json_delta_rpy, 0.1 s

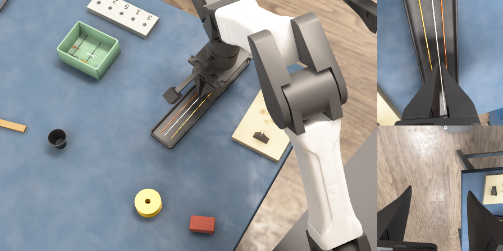R 265 -104 961, -1 -1 -100, -1 100 -1, 75. L 466 161 805, 15 -1 -99, 99 3 15, 5. Camera 63 587 1882, 31 -30 -90, -74 -67 -4

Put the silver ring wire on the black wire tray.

{}
